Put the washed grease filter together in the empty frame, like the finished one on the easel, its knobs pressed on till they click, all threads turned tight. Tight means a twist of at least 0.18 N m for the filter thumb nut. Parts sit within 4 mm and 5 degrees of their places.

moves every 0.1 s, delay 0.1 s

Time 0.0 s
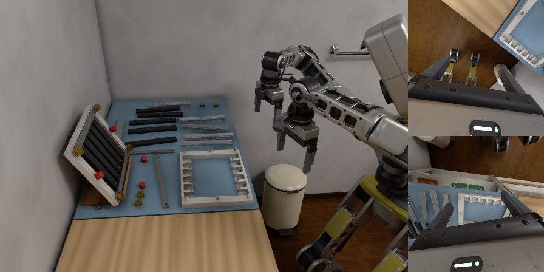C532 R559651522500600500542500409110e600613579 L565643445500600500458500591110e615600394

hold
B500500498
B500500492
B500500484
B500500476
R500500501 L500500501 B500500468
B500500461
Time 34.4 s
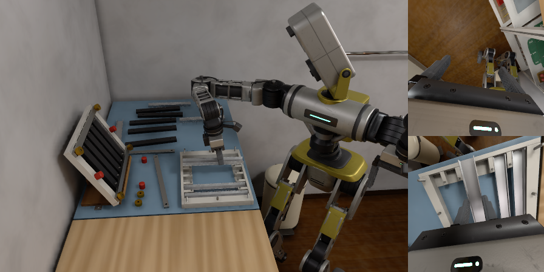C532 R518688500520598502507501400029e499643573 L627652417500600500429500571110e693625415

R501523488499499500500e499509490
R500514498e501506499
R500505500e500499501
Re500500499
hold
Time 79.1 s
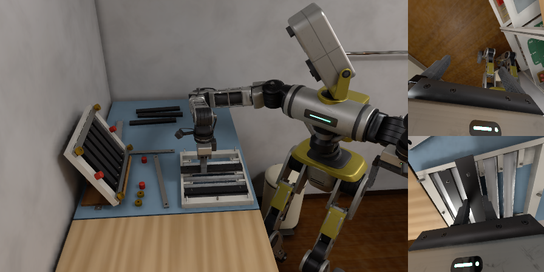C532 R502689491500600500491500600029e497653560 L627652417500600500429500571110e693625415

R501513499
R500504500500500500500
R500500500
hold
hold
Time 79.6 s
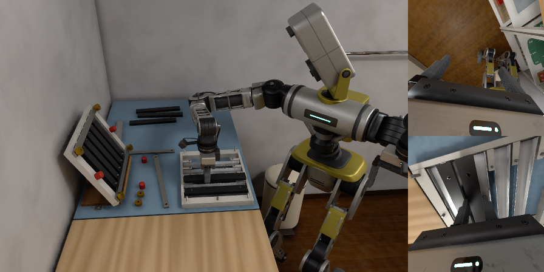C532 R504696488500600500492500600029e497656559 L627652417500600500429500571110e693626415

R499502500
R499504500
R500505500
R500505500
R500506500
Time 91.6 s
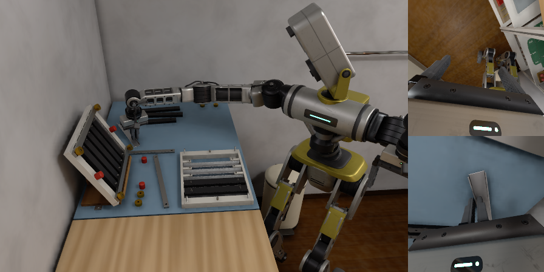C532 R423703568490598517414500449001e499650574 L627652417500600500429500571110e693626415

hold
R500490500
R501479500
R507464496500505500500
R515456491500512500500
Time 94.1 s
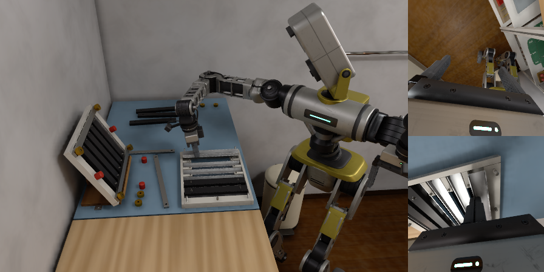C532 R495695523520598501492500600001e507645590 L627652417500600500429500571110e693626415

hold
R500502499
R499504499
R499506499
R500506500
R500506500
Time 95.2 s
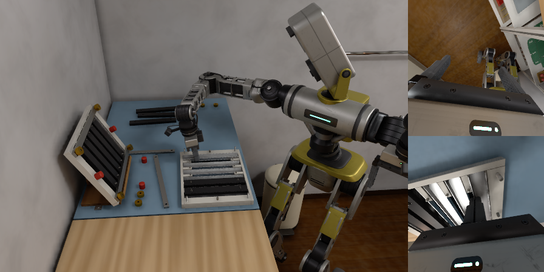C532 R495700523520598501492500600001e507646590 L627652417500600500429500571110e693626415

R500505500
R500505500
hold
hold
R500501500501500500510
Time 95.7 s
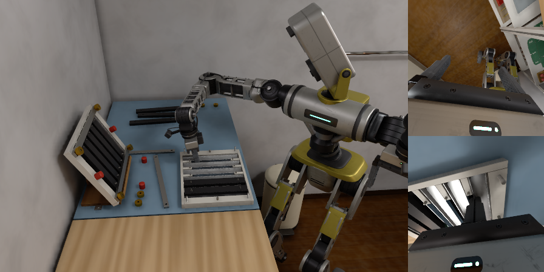C532 R494702523520598501492500600001e507646590 L627652417500600500429500571110e693626415

R500501500501500500508
hold
hold
hold
R500492500
R500482501
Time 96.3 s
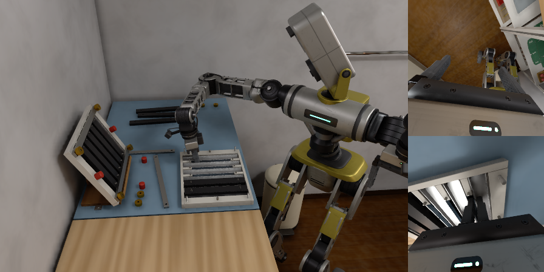C532 R494702523520598502492500600008e507646590 L627652417500600500429500571110e693626415

R495469507499500501500
R488460515499500502532
R477467529500500504500
R468482541500499505500
R463494548500499506500e521475526
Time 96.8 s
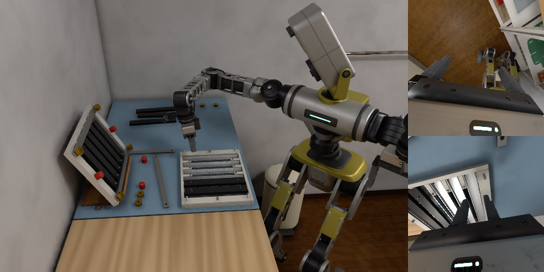C532 R489687529517599501492500600040e509640594 L627652417500600500429500571110e693626415

R462499550500499507500e521480522
R461500550499499507500e520481518
R461500551499499507500e517485514
R461500550500499508500
R461500550500498508500
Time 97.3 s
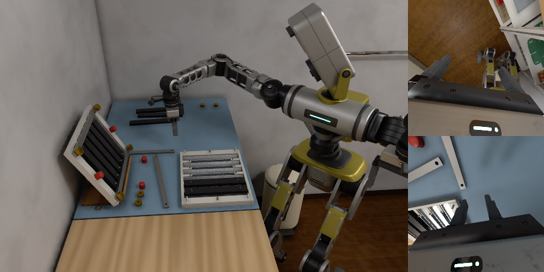C532 R469685556505600500490501599040e520629604 L627652417500600500429500571110e693626415

R462501550500498507500
R462500550499499507500
R461500549499499507500
R461500549499499508500
R462501547500499507500
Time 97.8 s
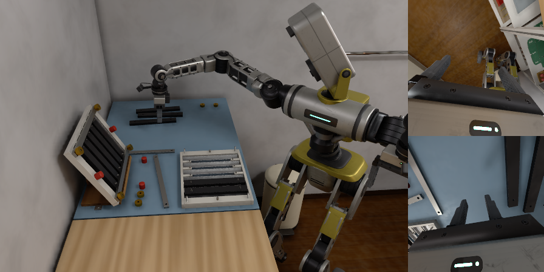C532 R449685583492600498488501599040e522628606 L627652417500600500429500571110e693626415

R464500545500499507500
R471500535500499506500
R480500524500499504500
R489501512
hold
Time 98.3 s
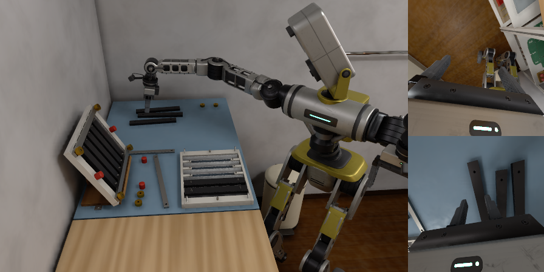C532 R433685604481598497486500599040e515634600 L627652417500600500429500571110e693626415

hold
hold
hold
hold
R500510500
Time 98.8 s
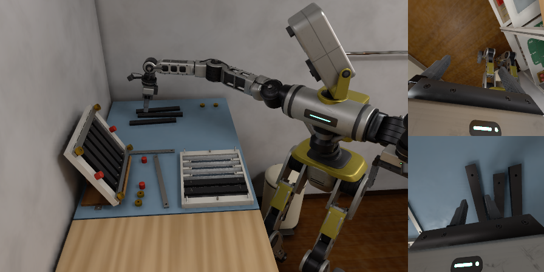C532 R431685605481598498486500599040e514635599 L627652417500600500429500571110e693625415

R500520500
R500530500
R500534500
R500531500
R500522500
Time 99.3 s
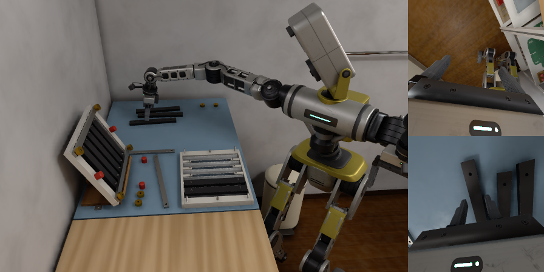C532 R431699605481598498486500599040e513636599 L627652417500600500429500571110e693625415

R501512500
hold
hold
R500499500500500500460
hold
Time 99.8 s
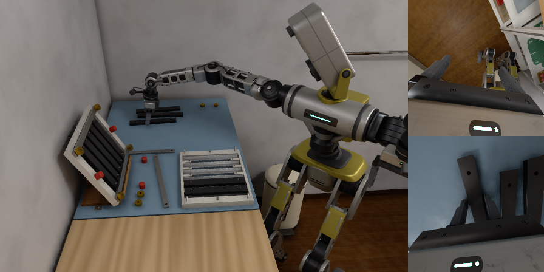C532 R432703605481598498486500599037e513637599 L627652417500600500429500571110e693625415

hold
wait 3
R500489500
R501477499
R505463492
R512457481e515484514
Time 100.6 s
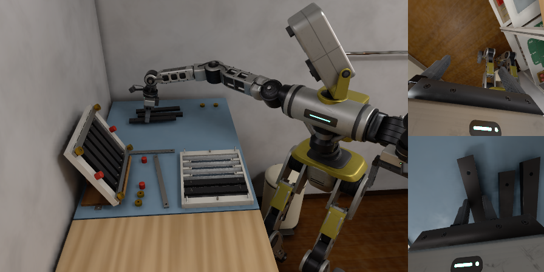C532 R432698605481598498486500599029e514636599 L627652417500600500429500571110e693625415

R521466468e520481517
R530484456499501500500e524481518
R535496449
R537499447499501500500
R537501446
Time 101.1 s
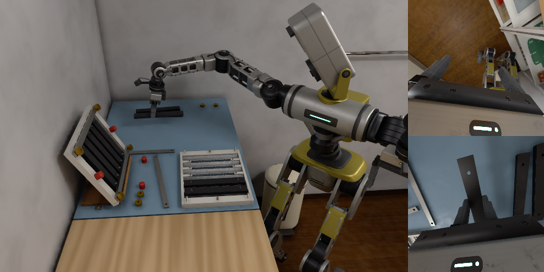C532 R444685586480598498487500599029e524626608 L627652417500600500429500571110e693625415

R537501446499501499500
R536501446
R537501445500501499500e494504497
R537501445e488511494
R536500446500501500500
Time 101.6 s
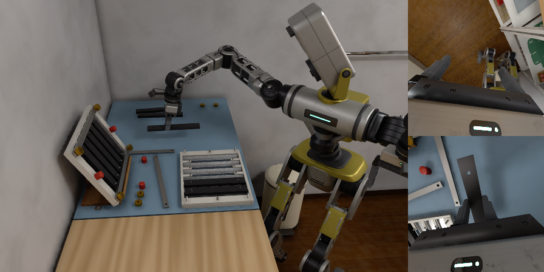C532 R463685558480598498488500599029e526623608 L627652417500600500429500571110e693625415

R536500446
R536500446499501499500
R536500446499501499500
R536501447
R536501447500501500500
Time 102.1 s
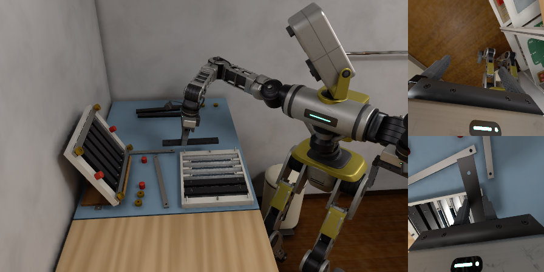C532 R483685529480598498490500599029e514634599 L627652417500600500429500571110e693625415

R536501447500502500500
R534508450e477536442
R530517456e484518451
R519523472e492506472
R508524488e498503493
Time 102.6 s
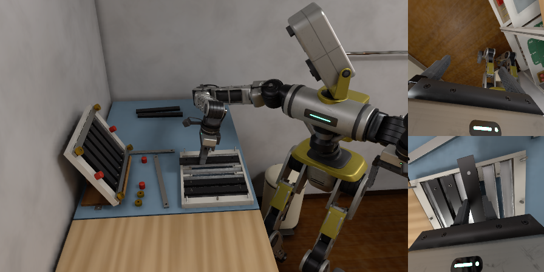C532 R501688502480598499492500600029e499654571 L627652417500600500429500571110e693625415

R503516497
R501506500
hold
hold
hold
R500502500
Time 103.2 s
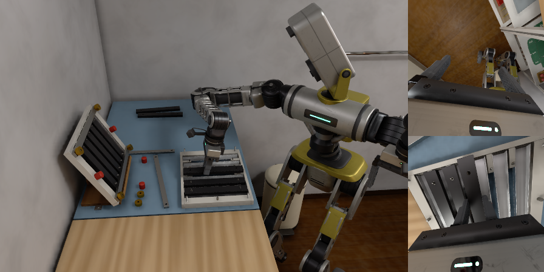C532 R503695499480598498492500600029e499655569 L627652417500600500429500571110e693626415

R501504500500501500500
R501505500
R500505500
R500505500
R500505500
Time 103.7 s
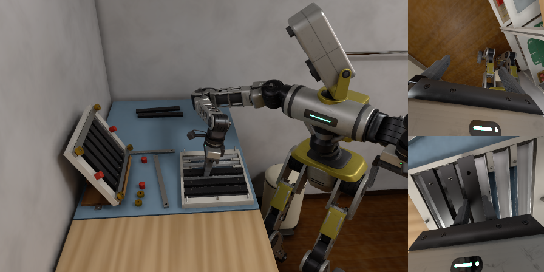C532 R503697499480598499493500600029e499656569 L627652417500600500429500571110e693626415

R500506500
R500506500
R500505500
R500505500
hold
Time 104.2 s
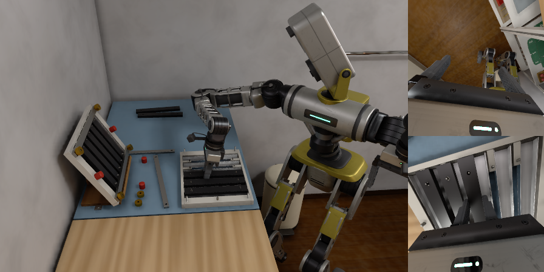C532 R503700499480598499492500600029e499656570 L627652417500600500429500571110e693626415

R500501500
hold
hold
R500500500500500500510
R500500500500500500505
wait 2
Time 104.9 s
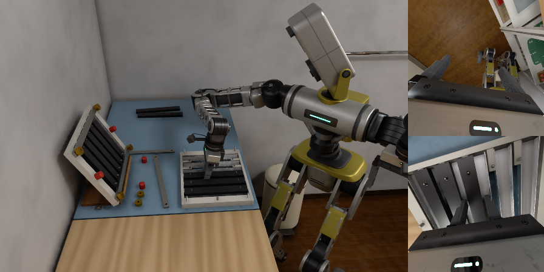C532 R503701499481598499492500600037e500657570 L627652417500600500429500571110e693626415

R500495500
R500485501
R496474507
R490464519
R482465533500500500506
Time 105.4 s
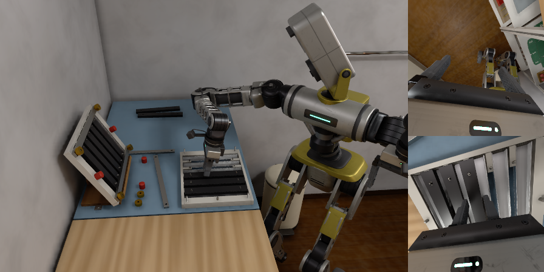C532 R503695500481598499492500600034e499655571 L627652417500600500429500571110e693626415

R475480547
R471494555
R470499558500501500500
R469499558
R469500559
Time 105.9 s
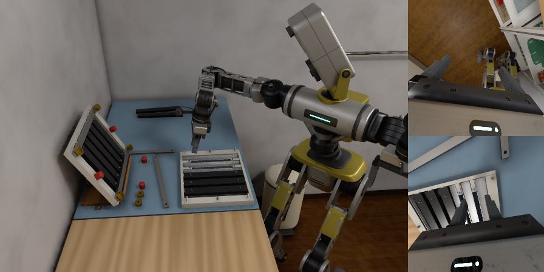C532 R490685525481598498493500600040e511638597 L627652417500600500429500571110e693626415

R469500559e539472530
R469500559e533482522
R469500558
R469500558
R469500558
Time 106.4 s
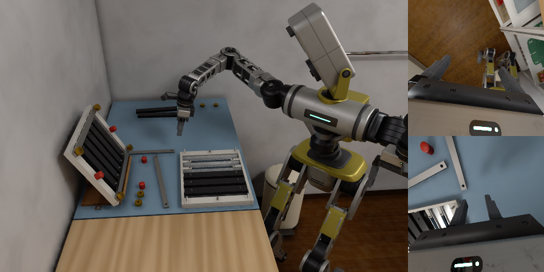C532 R473685556481598498493501600040e530624612 L627652417500600500429500571110e693625415

R470500558
R470500558
R469500558501501500500e498505500
R469500558e492510498
R469500558e489513496
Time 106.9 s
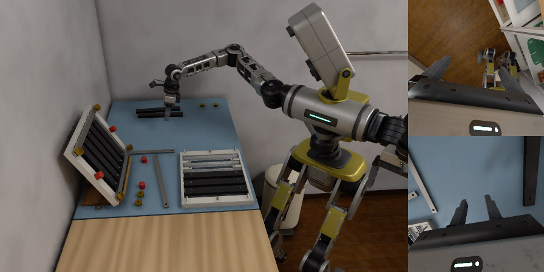C532 R457685587481598499494500600040e534623614 L627652417500600500429500571110e693626415

R470500556
R471500553
R474500547
R480501535
R488501522
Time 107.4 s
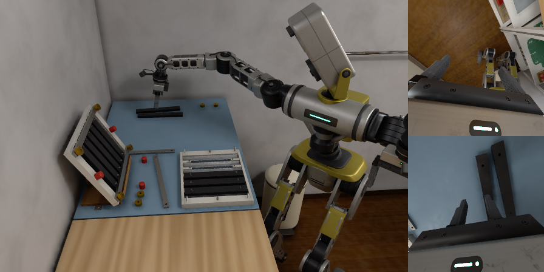C532 R442685617481598499494500600040e524630608 L627652417500600500429500571110e693625415

R494501509
hold
hold
hold
hold
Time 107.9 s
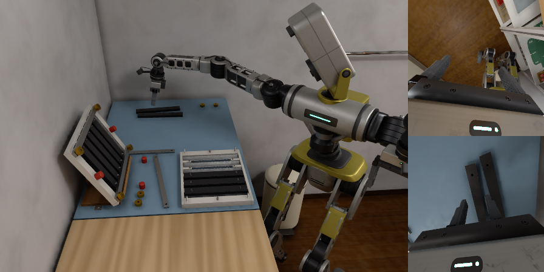C532 R439685622481598499494500600040e519633604 L627652417500600500429500571110e693625415

R500509500
R500519500
R500530500
R500535500
R500531500
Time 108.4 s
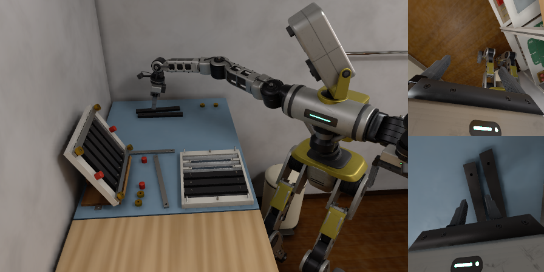C532 R439693622481598499494500600040e519634604 L627652417500600500429500571110e693625415

R500522500
R500511500
hold
hold
R500500500500500501460
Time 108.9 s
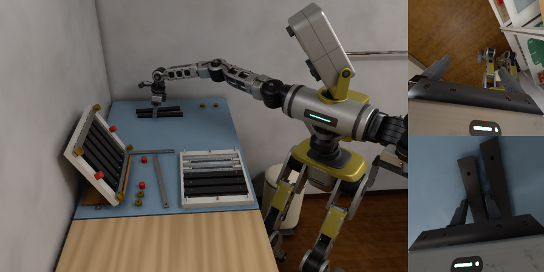C532 R438703622481598499494500600040e517636603 L627652417500600500429500571110e693625415

hold
hold
hold
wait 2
R500489500
R501477498
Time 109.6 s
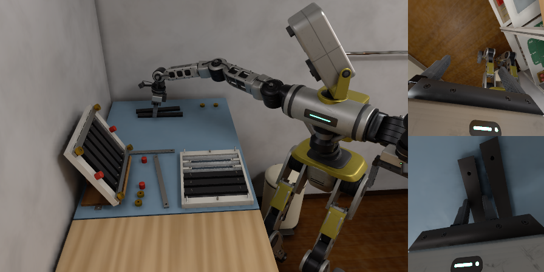C532 R438703622480598499494500600029e518635604 L627652417500600500429500571110e693625415

R506463491
R511456481e518486515
R519466467
R525484455
R530496447499500499500
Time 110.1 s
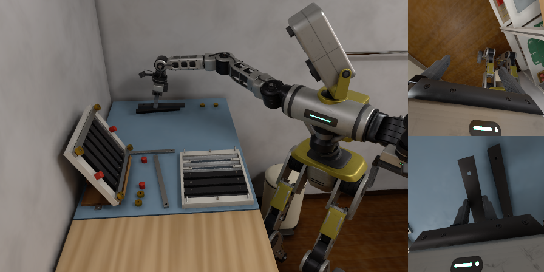C532 R443686614479598500494499600029e526629610 L627652417500600500429500571110e693626415

R532500444
R533501443e514491506
R533501442499499499500e510495504
R533501442e504496501
R533501442e498497498
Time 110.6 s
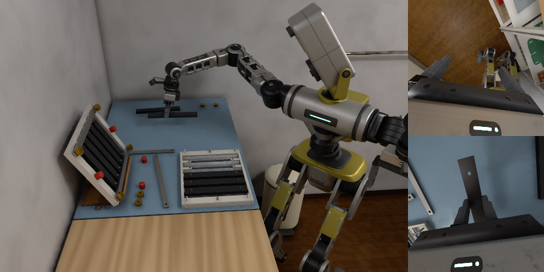C532 R459684585480598499494500600029e536622614 L627652417500600500429500571110e693626415

R533501442e493499496
R532501442e487503494
R532501443e481508491
R533501443500499500500
R533501443
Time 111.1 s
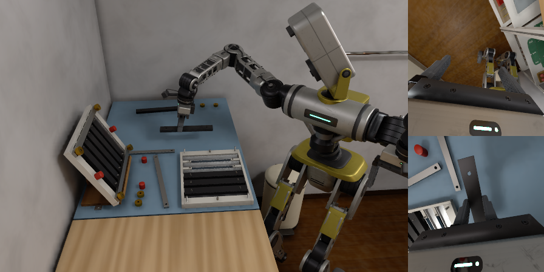C532 R477685555480598499493500600029e532622612 L627652417500600500429500571110e693625415

R532500443
R531500443
R532501444
R530508448
R527517453
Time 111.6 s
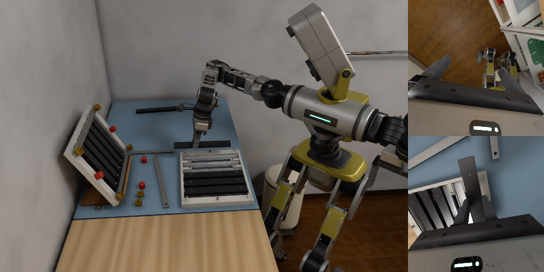C532 R494685524480598499493500600029e511638597 L627652417500600500429500571110e693626415

R518523467e482526465
R509524485e494511486
R502516496499499499500e501505499
R501507500e502503501
Re501500501
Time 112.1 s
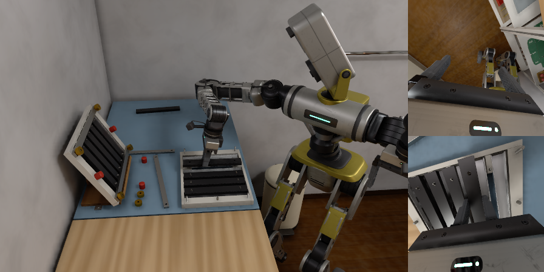C532 R502695510480598499492500600029e503651582 L627652417500600500429500571110e693626415

hold
hold
R500502500
R500504500
R500505500
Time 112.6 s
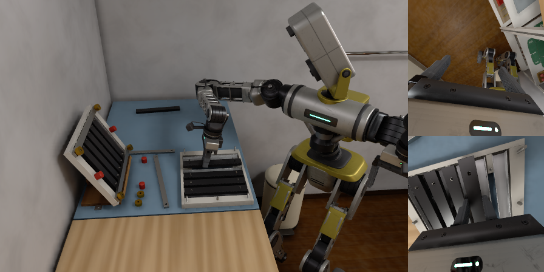C532 R502695510481598498492500600029e503651582 L627652417500600500429500571110e693625415

R500505500
R500505500
R500505500
R500505500
R500505500
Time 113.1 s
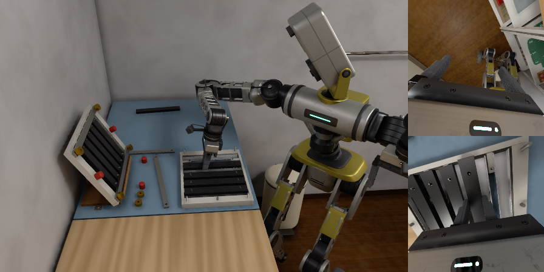C532 R502698510481598498492500600029e503651582 L627652417500600500429500571110e693625415

R500506500
R500505500
R500503500
hold
hold
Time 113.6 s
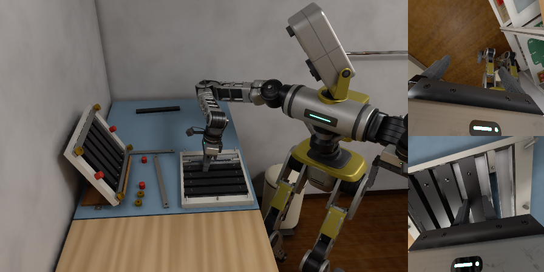C532 R502701510480598498492500600029e503652583 L627652417500600500429500571110e693625415

R501501500500500500510
R501501500500500500505
hold
hold
R500496500
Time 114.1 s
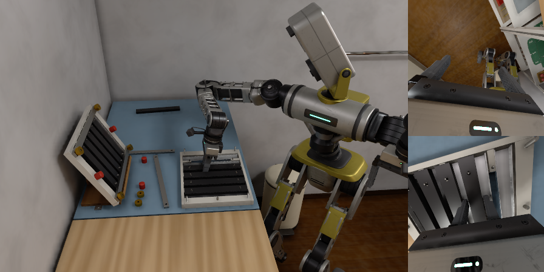C532 R502701510480598498492500600034e504652583 L627652417500600500429500571110e693625415

R499486500
R498474505
R493464518
R488465533500500500506
R482478548500499500500
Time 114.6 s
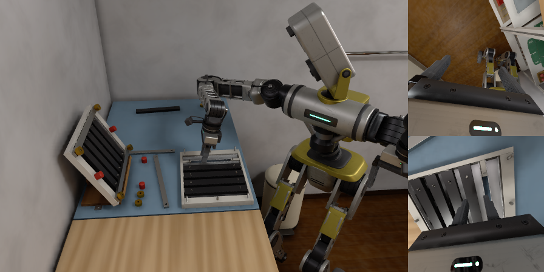C532 R500689515480598498492501600034e504647586 L627652417500600500429500571110e693625415

R479492557e547449554
R478498561501499500500
R477499561500499500500
R477500561500499500500
R478500562500499500500
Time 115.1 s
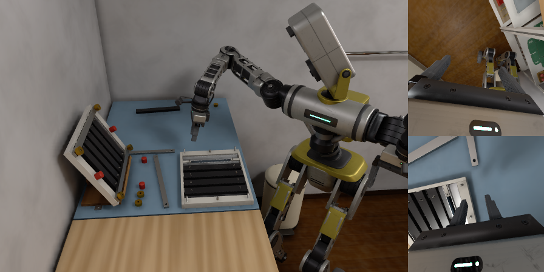C532 R489685546481598498490500599040e528623610 L627652417500600500429500571110e693626415

R478500562501498500500e537489515
R477500561e529497512
R477500561
R478500561500499500500
R478500561500498500500
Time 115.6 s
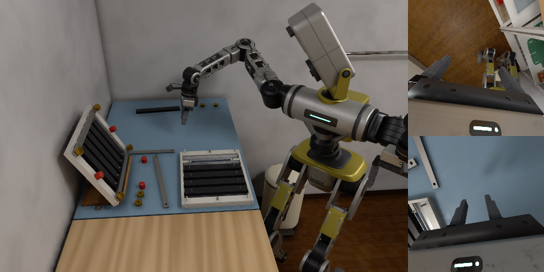C532 R477685579481598497488500599040e546617617 L627652417500600500429500571110e693625415

R478500560e504508504
R477500560501498500500e498512503
R477500560
R477500560
R478500560501499501500
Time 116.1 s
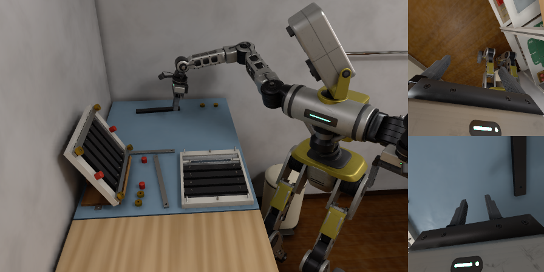C532 R465685611481598497486501599040e547621619 L627652417500600500429500571110e693626415

R478500558501498501500
R481500552
R485500538
R490500523
R495500510
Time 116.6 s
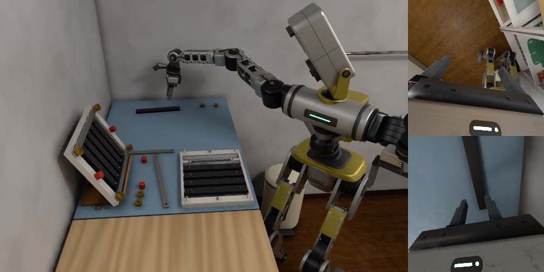C532 R456685637480598497484500599040e535628615 L627652417500600500429500571110e693625415

hold
hold
R499509499500500500500
R499520500
R499530500500499500500
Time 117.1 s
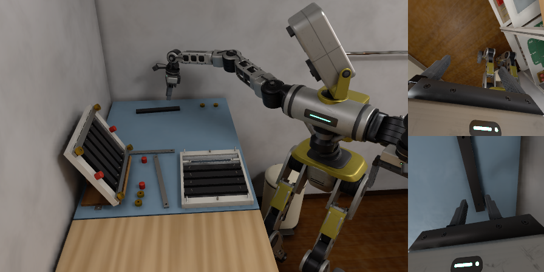C532 R455688639480598497484500599040e533629614 L627652417500600500429500571110e693625415

R500534500
R501531500e498514501
R500523500
R500512500
hold
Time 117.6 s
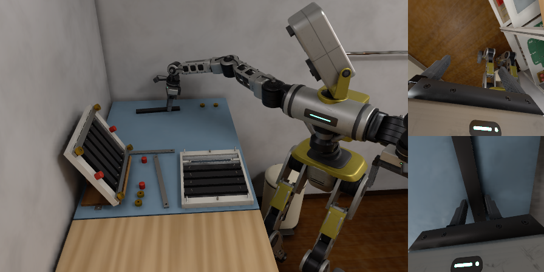C532 R455703639480598497483500599040e532635614 L627652417500600500429500571110e693625415

hold
R500499500500500500460
hold
hold
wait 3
R500489500
